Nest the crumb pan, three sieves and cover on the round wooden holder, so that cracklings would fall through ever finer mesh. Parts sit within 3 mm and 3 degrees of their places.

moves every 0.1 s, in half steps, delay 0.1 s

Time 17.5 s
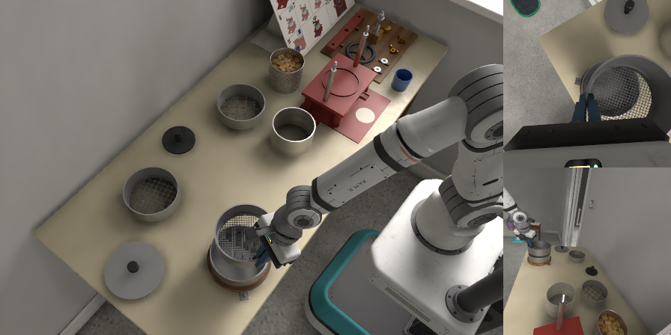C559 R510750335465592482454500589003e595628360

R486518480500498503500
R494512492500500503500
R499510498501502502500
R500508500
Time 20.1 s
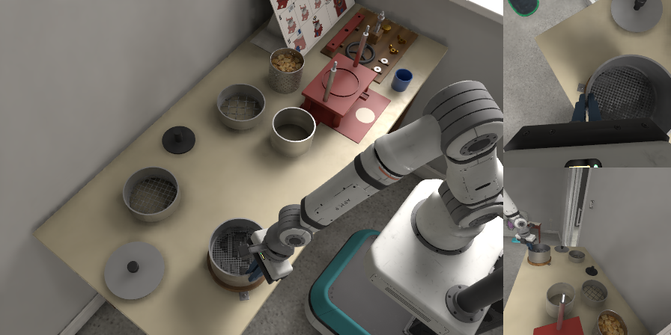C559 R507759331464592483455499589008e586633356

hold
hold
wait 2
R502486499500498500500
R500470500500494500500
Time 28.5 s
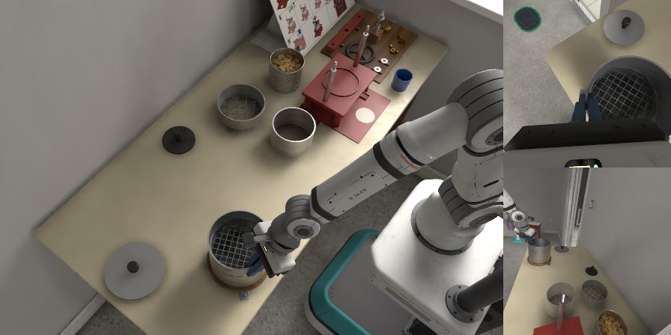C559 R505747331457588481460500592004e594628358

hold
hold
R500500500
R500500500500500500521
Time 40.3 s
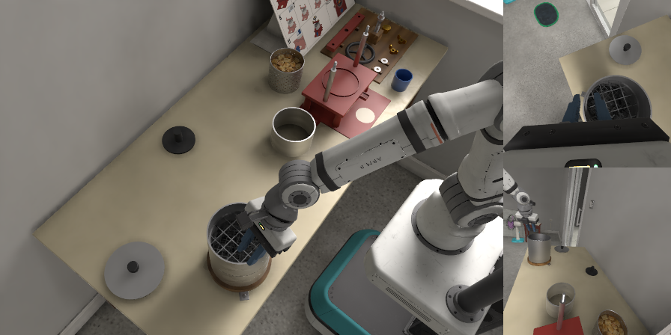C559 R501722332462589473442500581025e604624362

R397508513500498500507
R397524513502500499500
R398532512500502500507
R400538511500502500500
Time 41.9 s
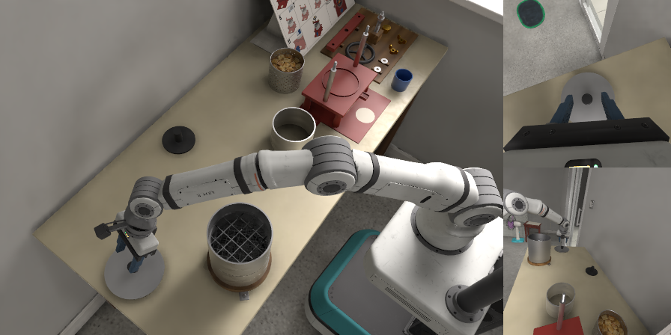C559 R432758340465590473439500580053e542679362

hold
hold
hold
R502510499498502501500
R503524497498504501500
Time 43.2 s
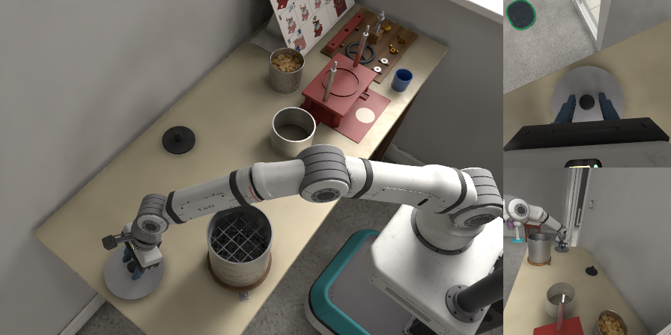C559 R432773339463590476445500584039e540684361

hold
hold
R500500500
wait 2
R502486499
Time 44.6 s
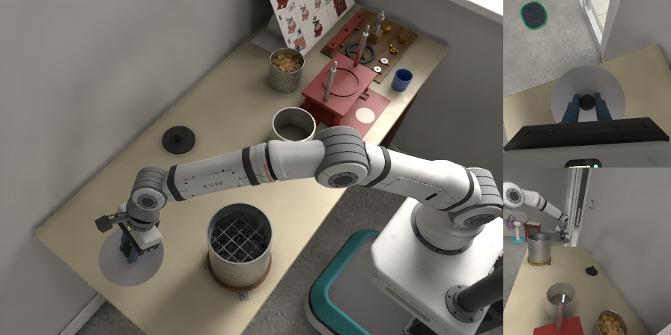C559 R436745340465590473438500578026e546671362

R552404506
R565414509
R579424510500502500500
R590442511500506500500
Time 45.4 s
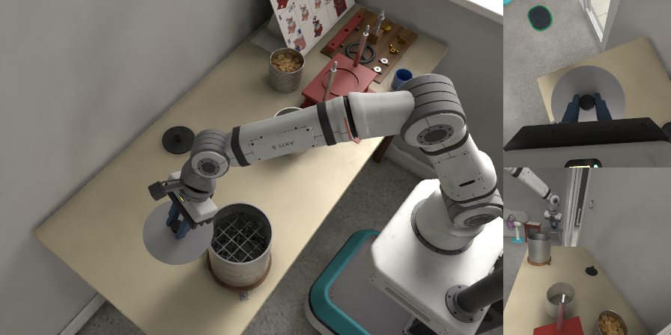C559 R468718343464590474442500581026e576638364

R608494514499512498500
R604502512499510498500
R596508512502510499500
R572518508502510499500
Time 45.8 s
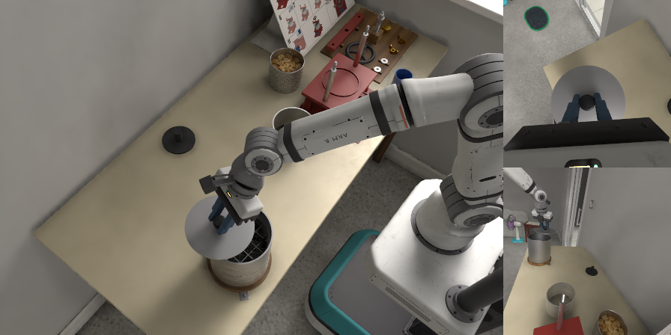C559 R490717346462589477449500586026e595627365

R546524506500508497500
R523522502499506498500
R508514501
R503510500500502500500
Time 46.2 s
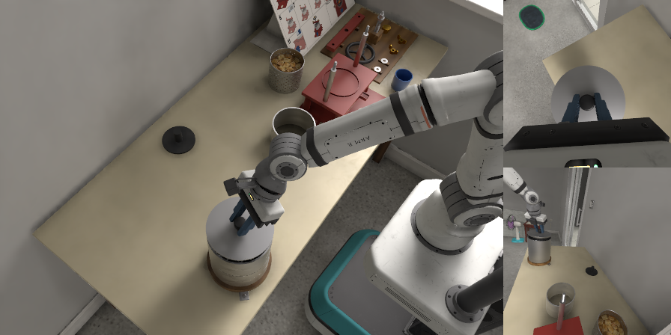C559 R498722347461590479454500589026e603624366

R500510500
R500506500
hold
hold
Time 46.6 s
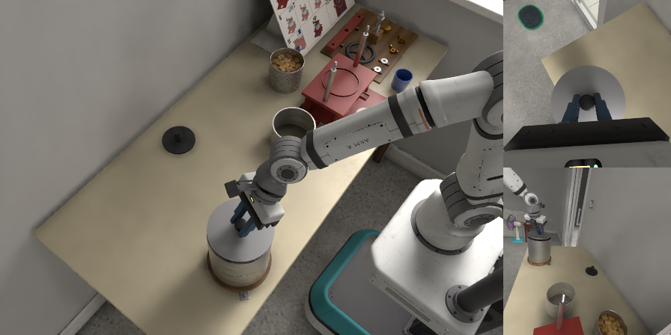C559 R499723347461590479454500589026e603625366

hold
R498502501
R498504501501502502500
R498506501
R500504500
R500506500
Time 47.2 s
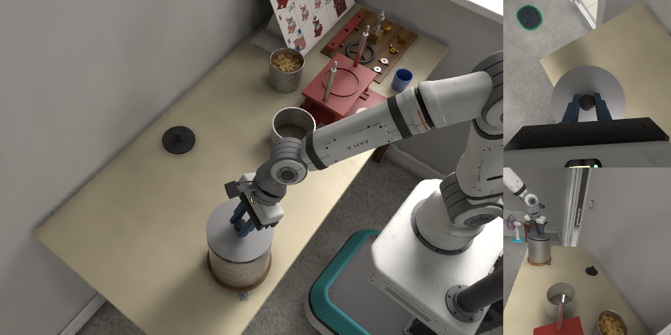C559 R498724347460590480455500589026e602625365

R500510500500502500500
R500510500
R500510500500502500500
R500508500500502500500
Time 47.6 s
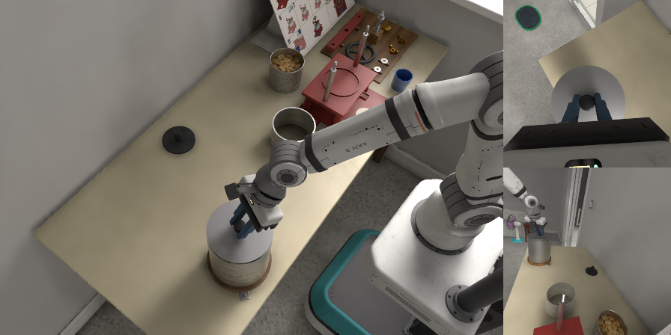C559 R498726347460590481456500590026e601625365

R502506499
hold
hold
R501500502
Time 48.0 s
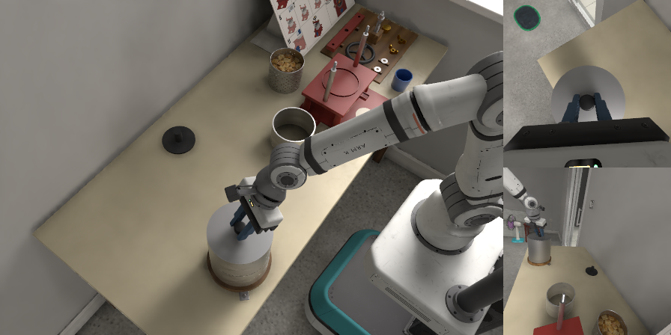C559 R498728347460590481457500590026e601625365

hold
R500500500500500500519
hold
hold
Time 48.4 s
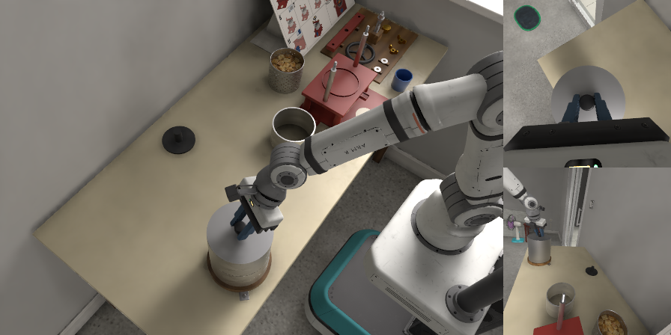C559 R498728347460590481457500590027e601625365

hold
hold
hold
R500498500500500500540
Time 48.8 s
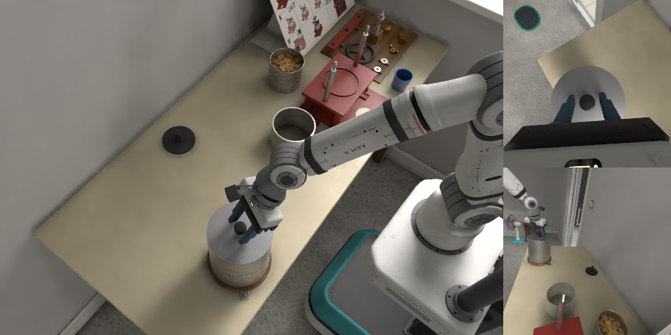C559 R498728347460590481457500590045e601625365

R500488500500498500540
R503474500500496500540
R506454501500492500540
R510438499500488500538
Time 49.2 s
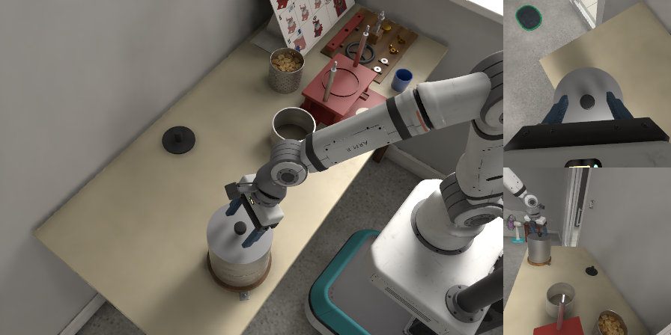C559 R499724347461590480455500589077e602625365

R523424502500486500500
R539418504500486500500
R548426507500488500500
R546440506500492500500
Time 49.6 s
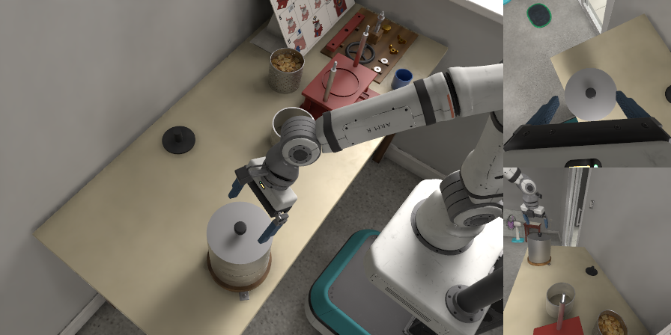C559 R504708348462590476446499584110e612622366

R534460503499494498500
R523472502
R510486502502498499500
hold
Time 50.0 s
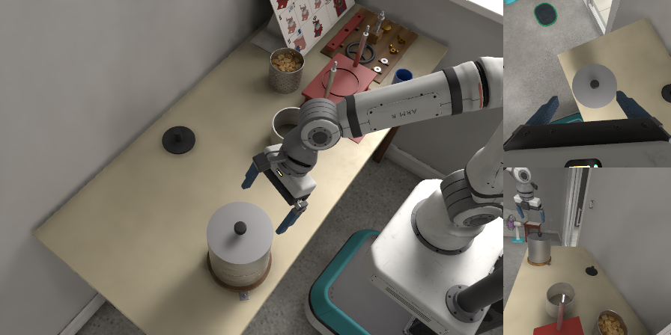C559 R511700349463590475443500582110e621620367

hold
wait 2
R502500499
hold
hold
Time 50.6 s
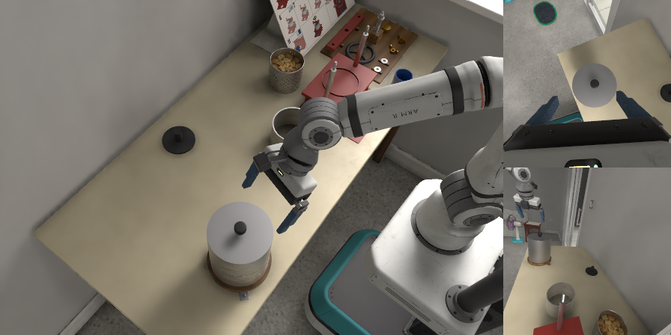C559 R511700349464590475443500582110e622620367

hold
hold
hold
hold
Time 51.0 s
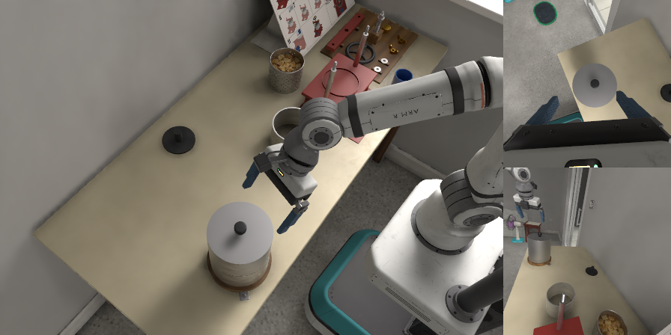C559 R511700349464590475443499582110e622620367

hold
hold
hold
hold
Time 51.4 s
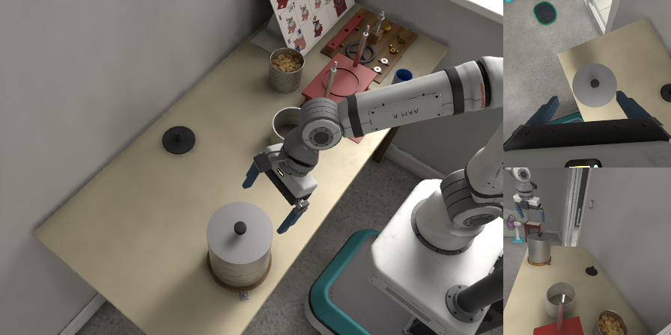C559 R511700349464590475443499582110e622620367

done
